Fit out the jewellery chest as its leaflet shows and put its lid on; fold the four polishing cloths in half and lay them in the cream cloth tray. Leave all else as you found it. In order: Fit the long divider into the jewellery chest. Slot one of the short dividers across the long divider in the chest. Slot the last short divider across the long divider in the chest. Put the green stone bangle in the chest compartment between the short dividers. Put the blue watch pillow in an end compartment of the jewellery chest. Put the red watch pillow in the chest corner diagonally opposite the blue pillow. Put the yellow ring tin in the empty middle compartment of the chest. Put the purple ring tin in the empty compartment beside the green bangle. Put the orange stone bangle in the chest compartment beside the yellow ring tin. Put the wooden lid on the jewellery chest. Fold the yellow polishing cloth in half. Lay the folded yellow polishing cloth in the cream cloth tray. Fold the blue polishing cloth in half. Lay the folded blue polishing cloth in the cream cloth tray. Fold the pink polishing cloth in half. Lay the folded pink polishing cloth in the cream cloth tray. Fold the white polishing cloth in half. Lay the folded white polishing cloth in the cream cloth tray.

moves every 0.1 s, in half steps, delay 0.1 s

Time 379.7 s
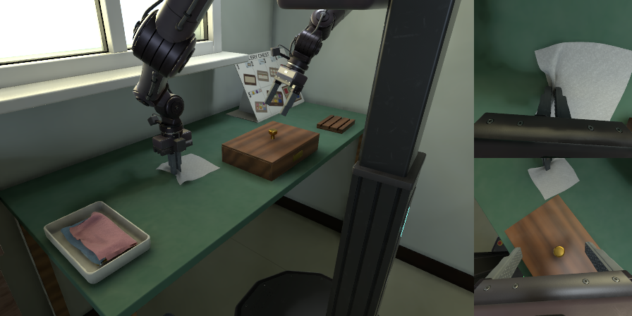C527 R531574487456588485468500595110e619471528 L453617459500600500570500571006e469513392

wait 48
L508492503
L513482508
L514476511502500500495
L514474511
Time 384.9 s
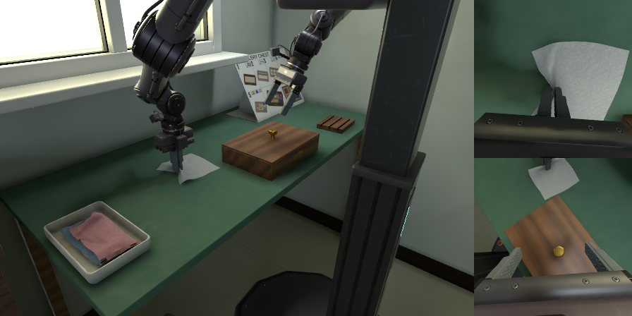C527 R531574487456588485468500595110e619471528 L455615461500600500571500571005e469514392

L514476511
L516478513
L518478513e497494516
L518478515
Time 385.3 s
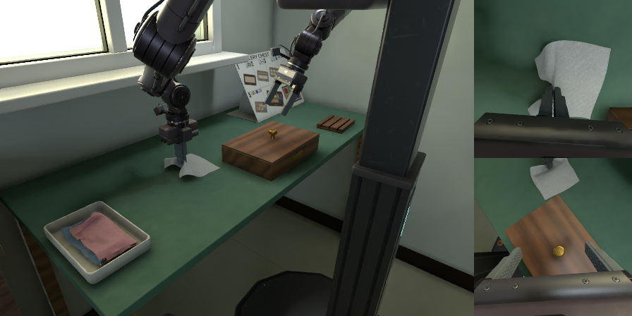C527 R531574487456588485468500595110e619471528 L458610464500600500570500571002e469514392

L516478515
L516478513
L516478513
L516480513498500500500
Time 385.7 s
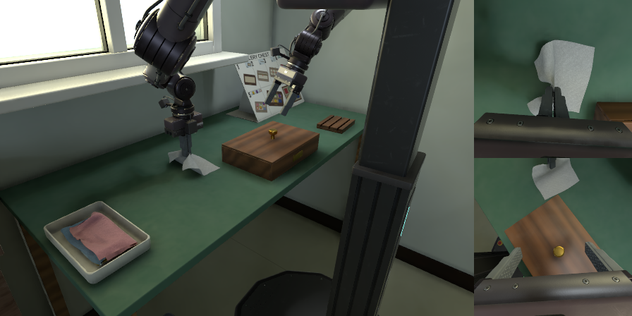C527 R531574487456588485468500595110e619471528 L461605468500600500570500571002e469513394

L516492513495500503500
L514504512492500509500
L514508511490500511500
L514508512490500511500
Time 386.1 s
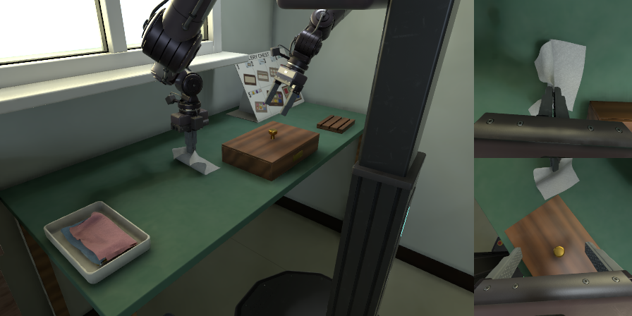C527 R531574487456588485468500595110e619471528 L465604471496600496570505571002e471513399

L514510511490500511500
L513512508490500509500
L511514508492500509500
L511516508492500511500
